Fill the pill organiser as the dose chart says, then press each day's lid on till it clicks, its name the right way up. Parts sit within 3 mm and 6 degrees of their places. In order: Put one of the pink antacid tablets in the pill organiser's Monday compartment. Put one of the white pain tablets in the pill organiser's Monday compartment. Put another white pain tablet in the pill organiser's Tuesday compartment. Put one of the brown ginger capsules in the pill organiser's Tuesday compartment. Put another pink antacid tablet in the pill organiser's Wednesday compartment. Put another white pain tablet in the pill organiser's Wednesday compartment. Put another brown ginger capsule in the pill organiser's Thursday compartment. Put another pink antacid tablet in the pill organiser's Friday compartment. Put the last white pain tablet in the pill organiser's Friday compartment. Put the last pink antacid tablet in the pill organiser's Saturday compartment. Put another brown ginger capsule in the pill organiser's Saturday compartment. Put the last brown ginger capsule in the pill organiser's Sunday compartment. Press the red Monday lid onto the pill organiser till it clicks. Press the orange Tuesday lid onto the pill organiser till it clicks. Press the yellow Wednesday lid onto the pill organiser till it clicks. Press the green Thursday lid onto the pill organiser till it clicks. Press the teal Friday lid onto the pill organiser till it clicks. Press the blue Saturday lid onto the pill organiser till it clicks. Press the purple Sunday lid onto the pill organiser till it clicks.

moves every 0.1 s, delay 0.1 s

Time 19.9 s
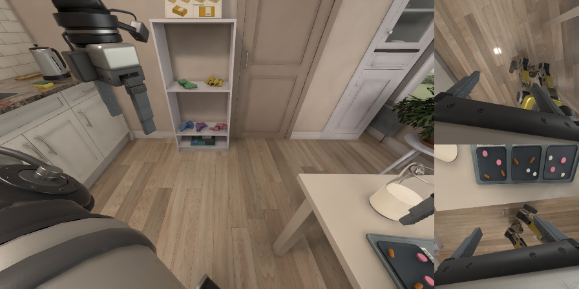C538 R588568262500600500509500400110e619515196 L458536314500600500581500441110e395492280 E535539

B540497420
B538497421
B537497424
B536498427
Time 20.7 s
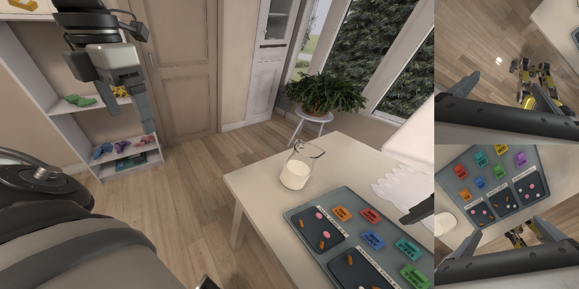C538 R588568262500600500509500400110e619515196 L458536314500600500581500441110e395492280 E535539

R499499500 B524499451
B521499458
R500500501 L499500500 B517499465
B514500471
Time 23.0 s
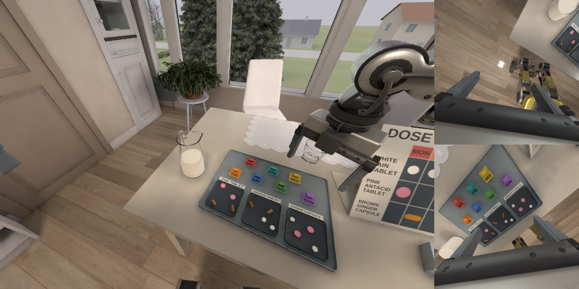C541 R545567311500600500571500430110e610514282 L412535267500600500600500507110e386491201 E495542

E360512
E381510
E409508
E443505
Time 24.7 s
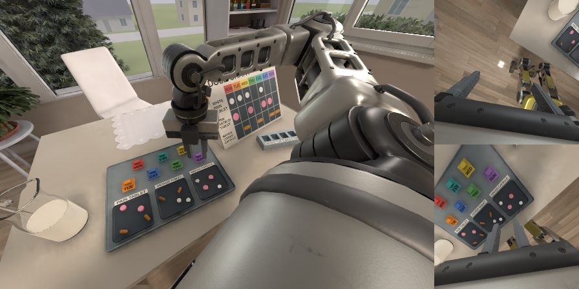C545 R489580311500600500600500492028e554520343 L409533198500600500568500573110e435490132 E452546

R505552497
R503549498500502500500
R501544499500503500500
R500534500
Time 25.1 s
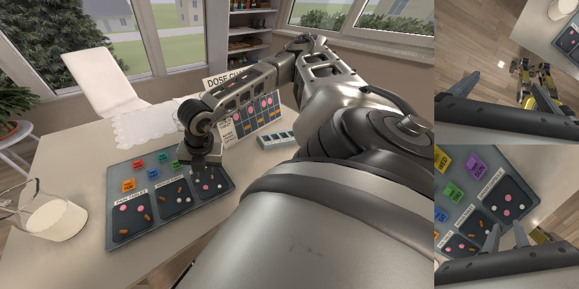C545 R491602310500600500599500488028e551527344 L409533198500600500568500573110e435490132 E452546

R500523500
R500513500
R500506500
hold
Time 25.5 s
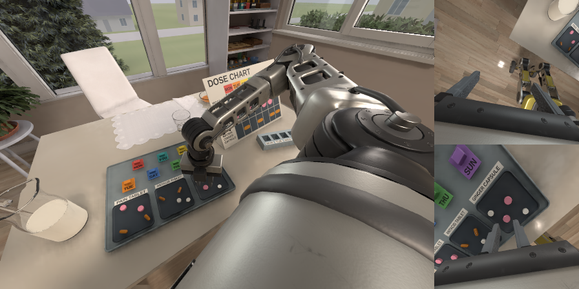C545 R491609310500600500599500488028e550531344 L409533198500600500568500573110e435490132 E452546

hold
hold
R500504501
R500509502501500500500
R501513502
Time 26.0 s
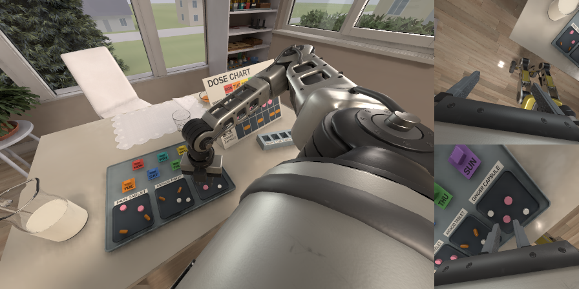C545 R491610310500600500599500488028e550531344 L409533198500600500568500573110e435490132 E452546

R501515501
R500513501e496502501
R500509500500500500497
R500505500
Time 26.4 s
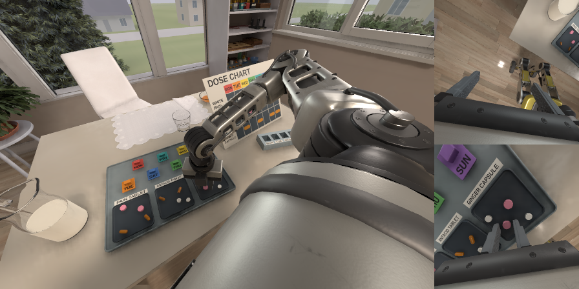C545 R491616311500600501599500488028e548533345 L409533198500600500568500573110e435490132 E452546

R500503500500500500497
hold
R500500500500500500497
hold
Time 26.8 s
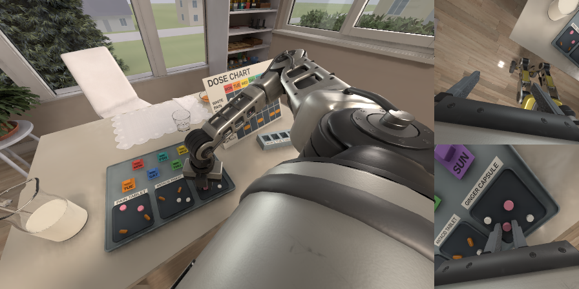C545 R491617311500600501599500488019e548533345 L409533198500600500568500573110e435490132 E452546

R500500500500500500497
hold
R500500500500500500497
R500499500
R501491500
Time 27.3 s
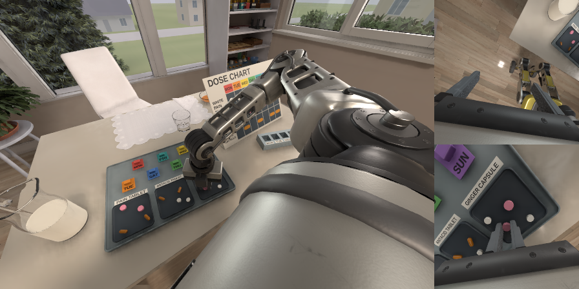C545 R491617311500600501599500488017e548533345 L409533198500600500568500573110e435490132 E452546

R504482503499499500500
R515476511499497500500
R528474519500496500500
R536480524500496500500
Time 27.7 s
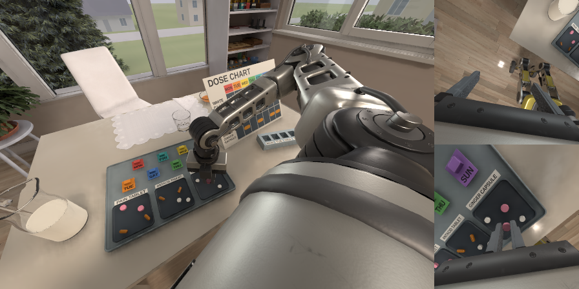C545 R498607315500600500600500491017e562529341 L409533198500600500568500573110e435490132 E452546

R540488528500496500500
R542494530500496500500
R543497530500496500500
R543499530500496499500
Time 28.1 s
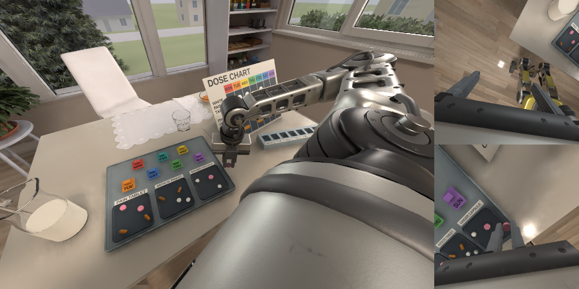C545 R516603328499600500600501497017e587532325 L409533198500600500568500573110e435490132 E452546

R543500531500495499500
R542501532501495499500e526507467
R540501533501496500500e519508472
R539500534500496500500e513505479
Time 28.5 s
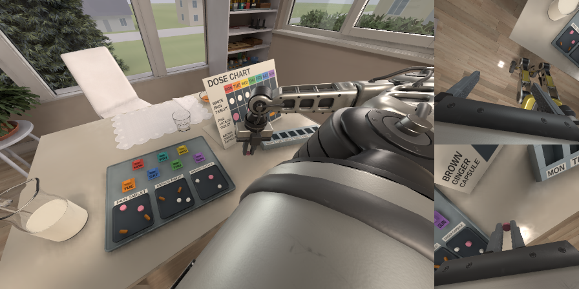C545 R535604342499600500600501504017e599535310 L409533198500600500568500573110e435490132 E452546

R538500536500495499500e508502487
R535500539500495499500e502499497
R531501541501495500500e498499503
R526504539501496500500e495500508
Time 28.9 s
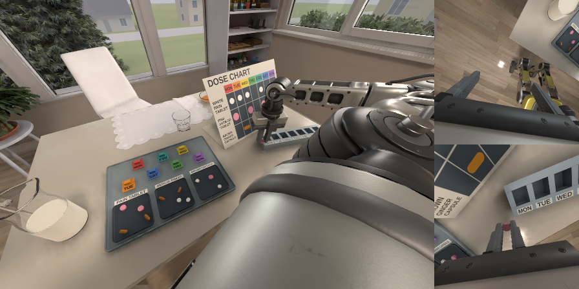C545 R552604358499600499599501511017e601535307 L409533198500600500568500573110e435490132 E452546

R522507534501497499500e494499510
R514512522500498499500
R506514510
R502511503
